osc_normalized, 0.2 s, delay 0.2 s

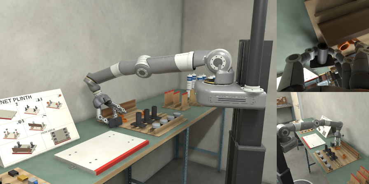R 669 -244 29, -42 0 -91, -62 -73 29, 28, tips 0 -27 174, 30 106 171, 0 24 177, -30 106 171. Base. Camera 255 1284 535, 15 -97 -20, -99 -15 1

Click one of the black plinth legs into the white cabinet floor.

[0.000, 0.002, 0.019, 0.000, 0.000, 0.000, 0.83, 0.000, 0.000, 0.000, 0.000, -0.020, 0.008, 0.000, 0.000, 0.000, 0.000, 0.006, -0.010, 0.000, 0.000, 0.000]
